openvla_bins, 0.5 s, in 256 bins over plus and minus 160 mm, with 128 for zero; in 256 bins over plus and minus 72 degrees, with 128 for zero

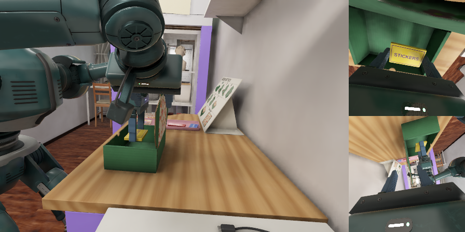R -43 -32 393, 1 37 93, -100 -5 3, 52. L -118 52 606, -6 97 24, -8 24 -97, 84. Base. Camera 285, 5 -97 -23

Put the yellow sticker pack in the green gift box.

128 128 128 128 128 128 121 125 181 139 128 128 128 171 128 128 128
